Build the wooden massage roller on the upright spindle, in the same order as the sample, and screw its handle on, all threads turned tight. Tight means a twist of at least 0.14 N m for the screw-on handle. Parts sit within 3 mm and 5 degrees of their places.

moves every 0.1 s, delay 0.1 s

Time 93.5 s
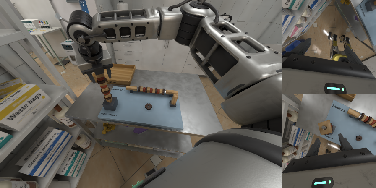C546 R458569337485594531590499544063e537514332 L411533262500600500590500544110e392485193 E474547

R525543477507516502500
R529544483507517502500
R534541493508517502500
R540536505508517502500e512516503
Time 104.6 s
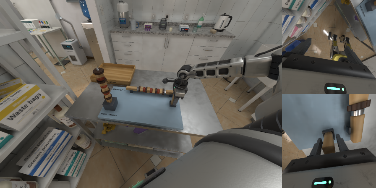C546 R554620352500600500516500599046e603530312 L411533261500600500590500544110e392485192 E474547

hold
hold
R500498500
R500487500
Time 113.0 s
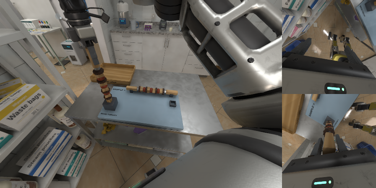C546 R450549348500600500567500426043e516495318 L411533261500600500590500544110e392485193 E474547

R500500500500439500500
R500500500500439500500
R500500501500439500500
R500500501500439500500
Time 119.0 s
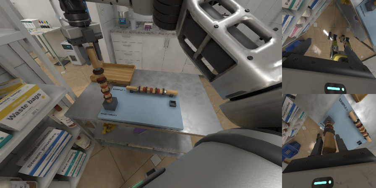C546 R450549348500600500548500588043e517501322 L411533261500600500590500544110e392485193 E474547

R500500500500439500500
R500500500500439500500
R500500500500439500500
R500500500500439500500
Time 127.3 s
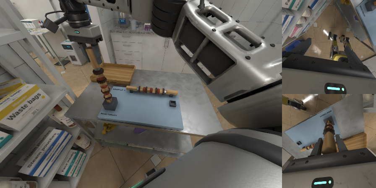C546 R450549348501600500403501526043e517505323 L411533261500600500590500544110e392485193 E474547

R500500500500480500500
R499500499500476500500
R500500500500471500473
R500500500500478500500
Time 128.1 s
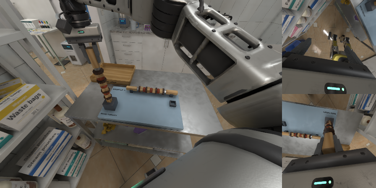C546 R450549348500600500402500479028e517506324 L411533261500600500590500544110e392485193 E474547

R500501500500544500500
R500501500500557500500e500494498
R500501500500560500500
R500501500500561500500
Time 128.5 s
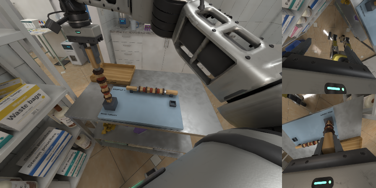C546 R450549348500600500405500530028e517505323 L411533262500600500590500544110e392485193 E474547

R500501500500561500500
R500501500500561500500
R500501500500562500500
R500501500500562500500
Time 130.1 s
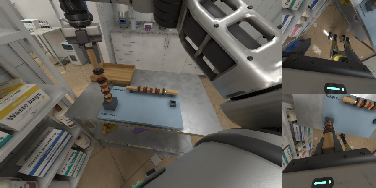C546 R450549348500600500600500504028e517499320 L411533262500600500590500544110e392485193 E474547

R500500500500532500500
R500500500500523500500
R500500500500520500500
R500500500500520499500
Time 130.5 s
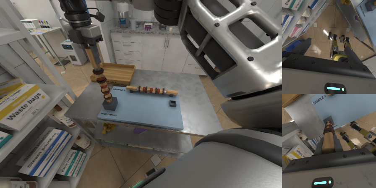C546 R450549348500600500592500461028e517498320 L411533261500600500590500544110e392485193 E474547

R500500500500520499500
R500500500500520500500
R500500500500520500500
R500500500500520500500
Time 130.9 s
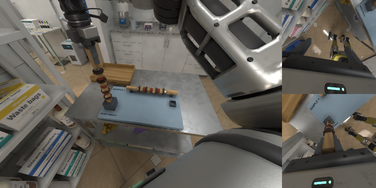C546 R450549348500600500577500436028e516497319 L411533262500600500590500544110e392485193 E474547

R500500500500520500500e498495497
R500500500500520500500
R500500500500520500500
R500500500500524500500
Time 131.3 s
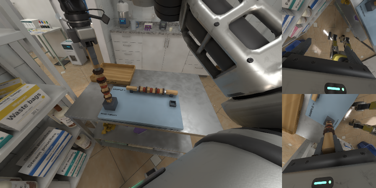C546 R450549348500600500555500416028e516496318 L411533262500600500590500544110e392485193 E474547

R500500500500529500500
R500500500500522500500
hold
hold
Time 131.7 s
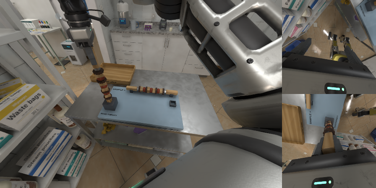C546 R450549348500600500521500402028e516495318 L411533261500600500590500544110e392485193 E474547

R500500500500500500515
hold
hold
hold
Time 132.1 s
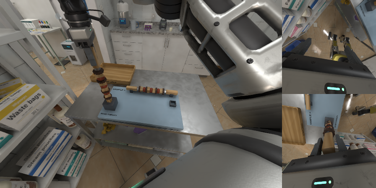C546 R450549348500600500521500402043e516495318 L411533261500600500590500544110e392485193 E474547

R500501500500498499500
R500501500500480499500
R500500500500456500500
R501499501500443501500
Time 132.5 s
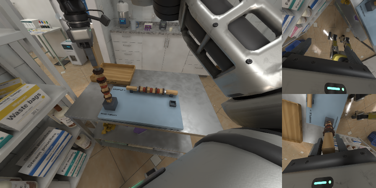C546 R450549348501600500550500413043e516496318 L411533262500600500590500544110e392485193 E474547

R501500500500440500500
R500501500500439500500
R499500500500439500500
R500500500500439500500
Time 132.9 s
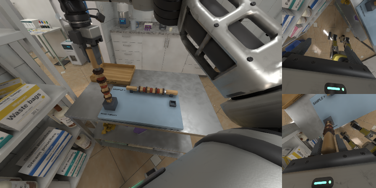C546 R450549348500600500596500473043e517498320 L411533261500600500590500544110e392485193 E474547

R500500500500439500500
R500500500500439500500
R500500500500439500500e500502501
R500500500500439500500
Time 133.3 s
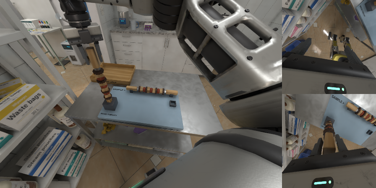C546 R450549348500600500575500567043e517501321 L411533261500600500590500544110e392485192 E474547

R500500500500439500500
R500500500500439500500
R500500500500439500500
R500500500500439500500
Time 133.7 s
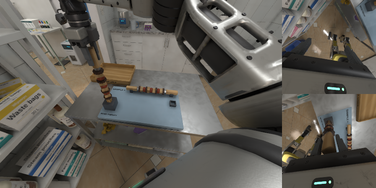C546 R450549348500600500495500600043e517503322 L411533261500600500590500544110e392485192 E474547

R500501500500439500500
R500500500500439500500
R500500500500439500500
R500500500500439500500
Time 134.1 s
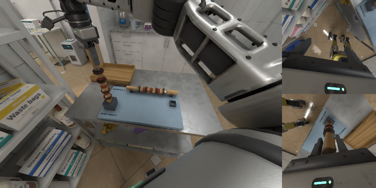C546 R450549348500600500426500567043e517504323 L411533261500600500590500544110e392485192 E474547

R500500500500439500500
R500500500500448499500e500500499
R500500500500459499473
R499500500500476500500
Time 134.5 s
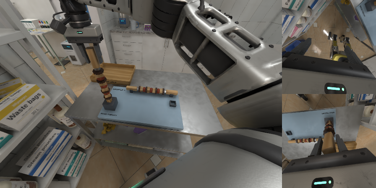C546 R450549348501600500400501493040e517506324 L411533262500600500590500544110e392485192 E474547

R500500500500491500500
R500500500500498500500
R500500500500501500500
R500500500500520500500
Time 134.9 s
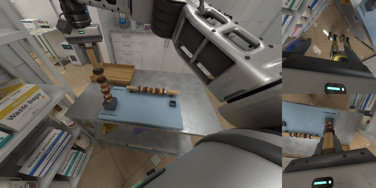C546 R450549348500600500402500478028e517506324 L411533261500600500590500544110e392485193 E474547

R500500500500543500500
R500500500500545500500
R500500500500532500500
R500500500500523500500
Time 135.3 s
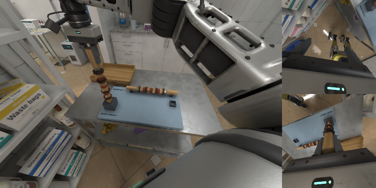C546 R450549348500600500406500533028e517505323 L411533261500600500590500544110e392485193 E474547

R500500500500520500500
R500500500500520500500
R500500500500521500500
R500500500500533500500
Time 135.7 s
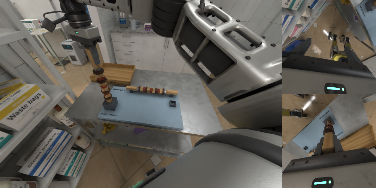C546 R450549348500600500417500556028e517505323 L411533261500600500590500544110e392485193 E474547

R500500500500549500500
R500500500500558500500
R500500500500561500500e500493497
R500500500500561500500
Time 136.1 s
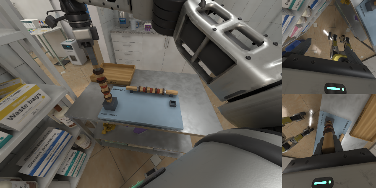C546 R450549348500600500474500597028e517504323 L411533261500600500590500544110e392485193 E474547

R500500500500561500500
R500500500500561500500
R500500500500561500500
R500500500500561500500
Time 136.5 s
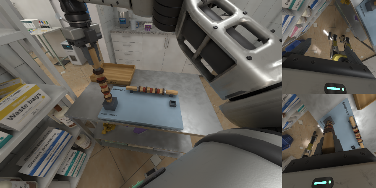C546 R450549348500600500559500581028e517502322 L411533261500600500590500544110e392485193 E474547

R500500500500560500500
R500500500500548500500
R500500500500533500500
R500500500500523500500
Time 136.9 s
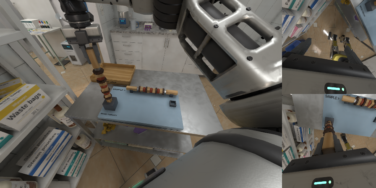C546 R450550348500600500599500517028e517500321 L411533261500600500590500544110e392485193 E474547

R500500500500520500500
R500500500500520500500e499495497
R500500500500521500500
R500500500500533500500
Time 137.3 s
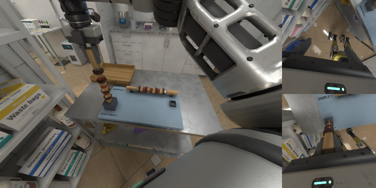C546 R450550348500600500598500482028e517498320 L411533261500600500590500544110e392485193 E474547

R500500500500549500500
R500500500500559500500
R500500500500560500500
R500500500500545500500
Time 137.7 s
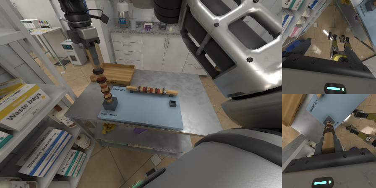C546 R450550348500600500566500425028e516497319 L411533261500600500590500544110e392485193 E474547

R500500500500525500500
R500500500500514500500
R500500500500511500500
R500500500500511500500
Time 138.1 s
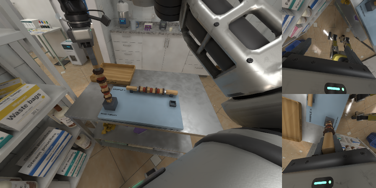C546 R450550348500600500532500405028e516496318 L411533261500600500590500544110e392485193 E474547

R500500500500511500515
R500500500500507500500
hold
hold
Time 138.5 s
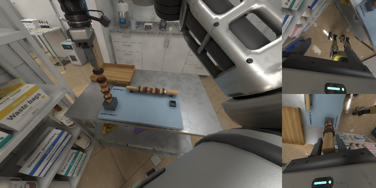C546 R450550348500600500521500402043e516495318 L411533261500600500590500544110e392485193 E474547

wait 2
R500500500500499500500
R500500500500480500500
R500500500500457500500
R500500500500443500500
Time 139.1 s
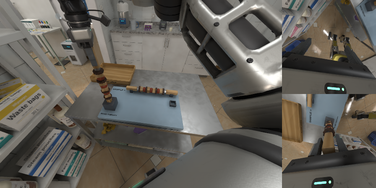C546 R450550348500600500550500413043e516496319 L411533261500600500590500544110e392485193 E474547

R500500500500440500500
R501501500500440500500
R500500500500441500500e500503502
R500500500500456500500
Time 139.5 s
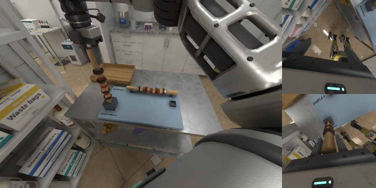C546 R450550348500600500598500482043e517499320 L411533261500600500590500544110e392485192 E474547

R500500500500475500500
R500501500500486500500
R500500500500489500500
R500500500500489500500
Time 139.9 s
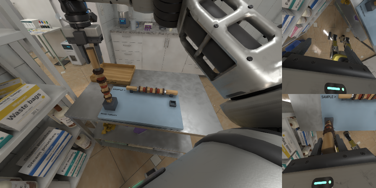C546 R450550348500600500600500509043e517499321 L411533261500600500590500544110e392485192 E474547

R500500500500489500473
R500500500500493500500
hold
hold
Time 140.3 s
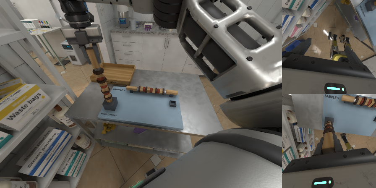C546 R450550348500600500598500521028e517500321 L411533261500600500590500544110e392485193 E474547

R500500500500502500500
R500500500500518500500
R500500500500539500500
R500500500500552500500
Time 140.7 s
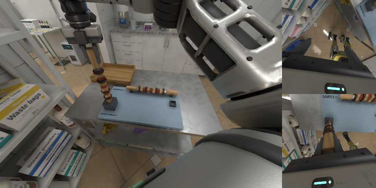C546 R450550348500600500600500503028e517499321 L411533261500600500590500544110e392485193 E474547

R500500500500554500500
R500500500500544499500
R500500500500531499500
R500500500500519500500
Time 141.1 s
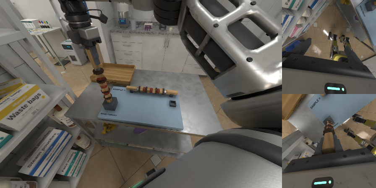C546 R450550348500600500577500436028e516498320 L411533261500600500590500544110e392485193 E474547

R501500500500511500500
R500500500500499500500
hold
hold
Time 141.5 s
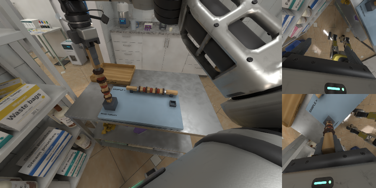C546 R450550348500600500574500432028e516498320 L411533261500600500590500544110e392485193 E474547

hold
hold
R500500500500500500525
hold
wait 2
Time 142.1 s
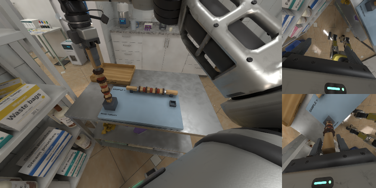C546 R450550348500600500574500432053e516498320 L411533261500600500590500544110e392485193 E474547

hold
R508500508
R518500518
R532500520
R544500515
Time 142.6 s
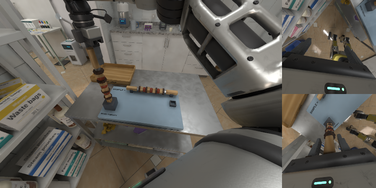C546 R455550353500600500574500432053e522497322 L411533261500600500590500544110e392485193 E474547

R552499501
R554500488
R547500483
R536500485
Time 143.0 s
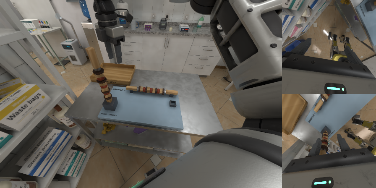C546 R477550352500600500574500432053e546492325 L411533262500600500590500544110e391485192 E474547

R521500490
R508500496
hold
hold
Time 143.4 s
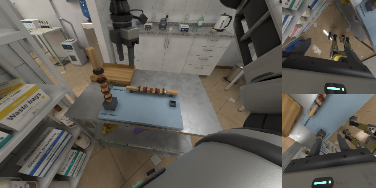C546 R484550349500600500574500432053e552491325 L411533261500600500590500544110e392485193 E474547

hold
R488500505
R474500510
R459500515
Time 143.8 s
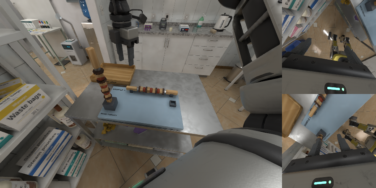C546 R481550350500600500574500432053e546492325 L411533261500600500590500544110e391485193 E474547

R452500517
R450500510
R452501499
R462501488
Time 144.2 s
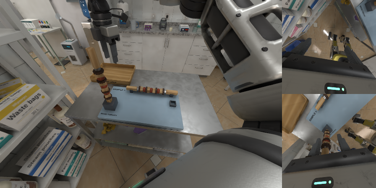C546 R461550355500600499574499432053e523498323 L411533261500600500590500544110e392485192 E474547

R473500482
R484499485
R490500490
R495500495
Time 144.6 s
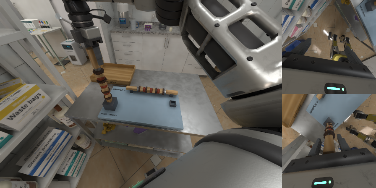C546 R451550349500600500574500432053e517498320 L411533261500600500590500544110e392485193 E474547

hold
hold
R500500500500500500464
hold
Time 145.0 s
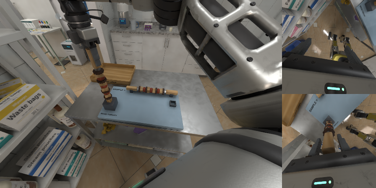C546 R450550348500600500574500432053e516498320 L411533261500600500590500544110e392485193 E474547

hold
hold
R501500500500501500500
R500500500500507500500
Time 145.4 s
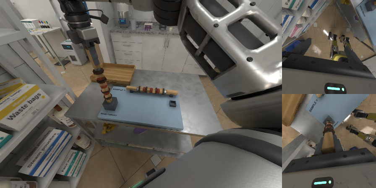C546 R450550348500600500573500432028e517498320 L411533261500600500590500544110e392485193 E474547

R500500500500513500500
R500500500500516500500
R501500500500516500500
R501500500500511500500
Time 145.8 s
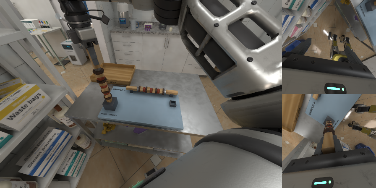C546 R450550348500600500561500421028e516498320 L411533261500600500590500544110e392485193 E474547

hold
hold
R501500500500502500524
R502500502500501500500
